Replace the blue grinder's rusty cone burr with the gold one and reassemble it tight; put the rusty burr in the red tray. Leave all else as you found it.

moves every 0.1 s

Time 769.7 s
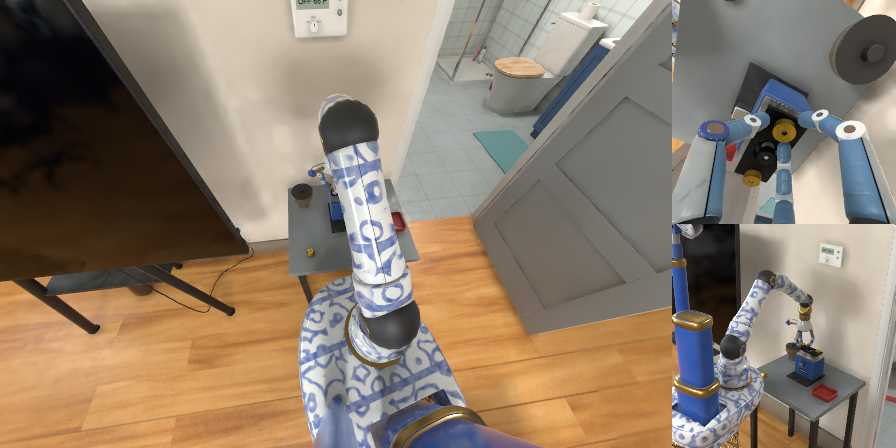C556 R498660401500600500500500600038t500473646i524513646m477514646e505556331

R500500500500557499500
R500500500500557500500
R500500500501557500500
R500500500500557500500
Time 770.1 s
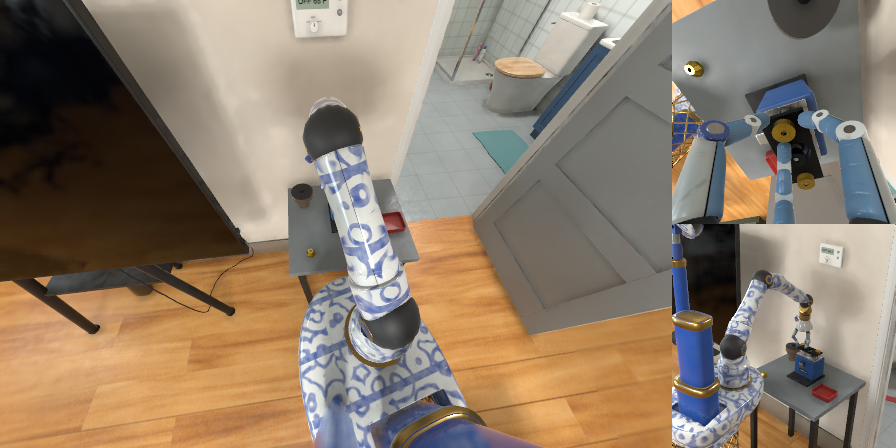C556 R498660401500600499567501574038t500473646i524513646m477514646e498557329

R500500499500557499500
R500500500500556499500e481507496
R500499500501557500500
R500500500500557500500
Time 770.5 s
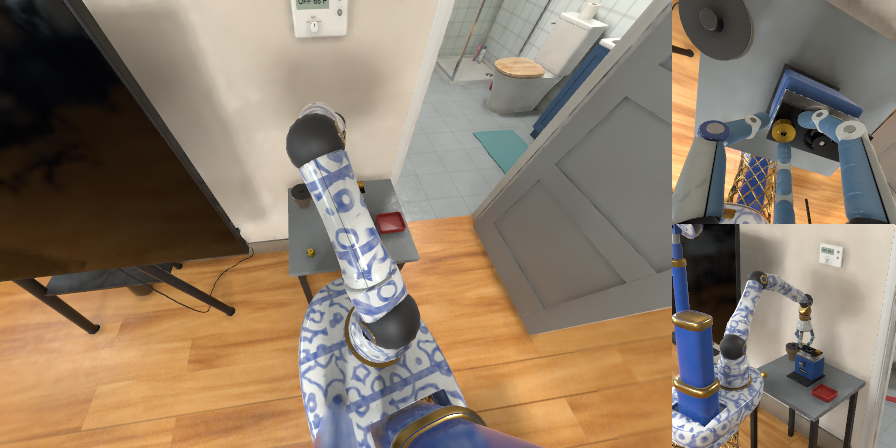C556 R498660401500600500599500490038t500473646i524513646m477514646e492560328

R500500500500557500500
R499500500500557499500
R500499500500557499500
R501500500500556500500
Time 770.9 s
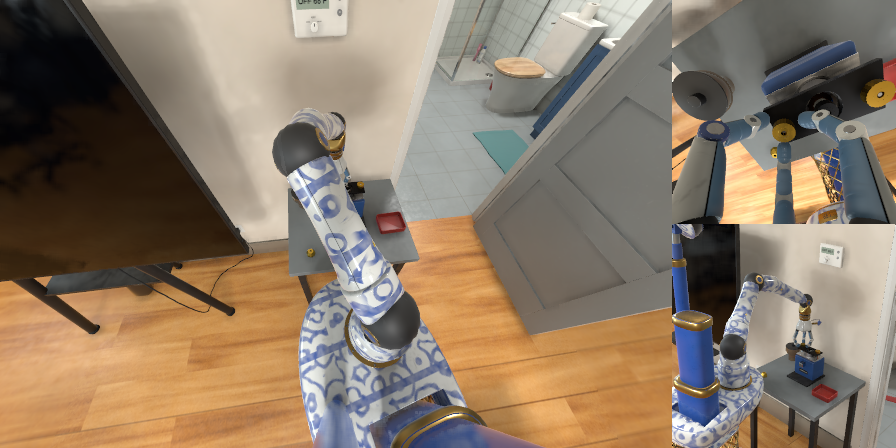C556 R498660401500600500559500419038t500473646i524513646m477514646e485564327

R500500500500556500500t500506500i495498500m505497500
R500500500500557499500t500511500i490495500m509494500
R500500500500543499500t500506500i495497500m505497500
R500500500500520500500t500504499i495497498m505497498
